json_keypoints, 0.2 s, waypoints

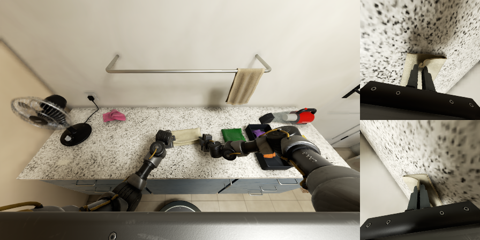R 586 -149 286, 73 25 -64, -67 9 -74, 3. L 562 64 296, 43 -11 -90, 89 19 40, 11. Base. Head 0 50. Camera 127 0 1042, 64 0 -77, 0 -100 0
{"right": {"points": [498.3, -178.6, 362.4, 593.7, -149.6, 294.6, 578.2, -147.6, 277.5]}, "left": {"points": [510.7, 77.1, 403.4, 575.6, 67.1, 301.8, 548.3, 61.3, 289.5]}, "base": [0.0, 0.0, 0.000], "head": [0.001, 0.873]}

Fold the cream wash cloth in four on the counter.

{"right": {"points": [491.7, -176.9, 357.5, 587.6, -148.5, 290.4, 574.2, -146.7, 275.1]}, "left": {"points": [507.8, 77.0, 401.2, 571.2, 66.7, 299.0, 547.1, 61.6, 288.1]}, "base": [0.1, 0.0, 0.000], "head": [0.003, 0.873]}
